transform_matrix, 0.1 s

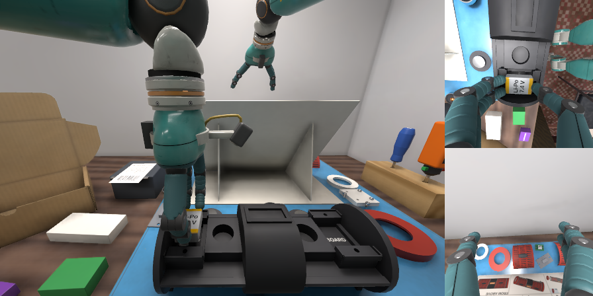R 791 -230 1124, 70 -11 -70, -16 -99 0, 126, tips 0 -75 146, 12 74 147, -12 74 147. L 378 4 923, -1 0 -100, -99 16 1, 41, tips 0 30 145, 12 -29 146, -12 -29 147. Base. Head -9 19. Camera 200 -15 1082, 93 -15 -32, -16 -99 0
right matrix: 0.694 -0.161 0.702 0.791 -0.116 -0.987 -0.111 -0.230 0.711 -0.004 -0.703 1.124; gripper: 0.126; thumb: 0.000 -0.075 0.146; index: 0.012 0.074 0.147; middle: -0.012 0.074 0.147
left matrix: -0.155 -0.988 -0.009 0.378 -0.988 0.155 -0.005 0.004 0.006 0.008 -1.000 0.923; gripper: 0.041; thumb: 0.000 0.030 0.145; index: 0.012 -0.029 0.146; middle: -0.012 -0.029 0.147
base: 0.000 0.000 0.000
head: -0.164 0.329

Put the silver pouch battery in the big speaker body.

right matrix: 0.694 -0.161 0.702 0.791 -0.116 -0.987 -0.111 -0.230 0.711 -0.005 -0.703 1.124
left matrix: -0.155 -0.988 -0.009 0.378 -0.988 0.155 -0.005 0.004 0.006 0.008 -1.000 0.917; gripper: 0.026; thumb: 0.000 0.022 0.144; index: 0.012 -0.022 0.145; middle: -0.012 -0.022 0.146
